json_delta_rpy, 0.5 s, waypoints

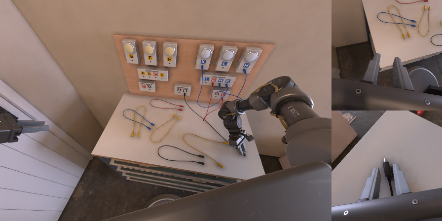R 307 -524 22, -57 -31 -76, -47 88 0, 25. L 489 389 337, 44 -50 -74, -75 -67 0, 25. Base. Head -13 50. Camera 125 -18 745, 63 -14 -77, -22 -98 0

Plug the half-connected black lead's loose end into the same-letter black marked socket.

{"right": {"position": {"x": 0.0, "y": -0.1, "z": -4.1}, "grip": 0.03}, "left": {"position": {"x": -0.2, "y": 0.6, "z": -0.2}}, "base": {"forward": -0.1, "left": 0.0, "turn_left": 0.0}}
